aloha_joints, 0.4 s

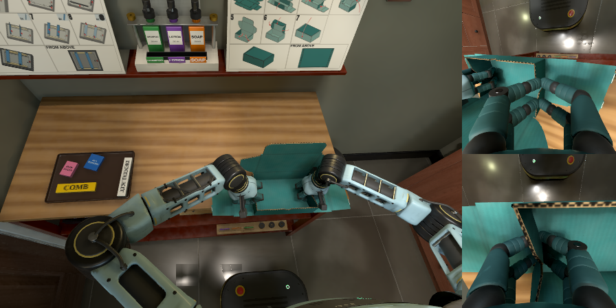R joints 50 30 -68 98 -124 93 151, 441 -96 796, 0 0 -100, 1 100 0, 0, tips 18 -7 128, 19 6 129, -19 7 129, -19 -6 128. L joints 88 57 -101 117 94 -60 -34, 414 124 884, 1 -37 -93, 2 93 -37, 0, tips 18 8 126, 19 -3 124, -19 -5 125, -19 6 125. Torso joints 676. Base. Camera 170 249 1637, 47 -9 -88, -7 -100 6
[1.529, 0.996, -1.768, 2.047, 1.640, -1.045, -0.590, 0.00, 0.018, 0.008, 0.126, 0.019, -0.003, 0.124, -0.019, -0.005, 0.125, -0.019, 0.006, 0.125, 0.875, 0.527, -1.192, 1.717, -2.156, 1.630, 2.637, 0.00, 0.018, -0.007, 0.128, 0.019, 0.006, 0.129, -0.019, 0.007, 0.129, -0.019, -0.006, 0.128, 0.676, 0.000, 0.000, 0.000]

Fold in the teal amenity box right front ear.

[1.104, 1.440, -1.694, 1.793, 2.570, -0.904, -1.853, 0.22, 0.018, 0.020, 0.131, 0.019, -0.020, 0.131, -0.019, -0.020, 0.131, -0.019, 0.020, 0.131, 0.869, 0.528, -1.198, 1.705, -2.162, 1.620, 2.629, 0.00, 0.019, 0.007, 0.120, 0.019, -0.019, 0.112, -0.019, -0.019, 0.112, -0.019, 0.019, 0.112, 0.676, 0.000, 0.000, 0.000]
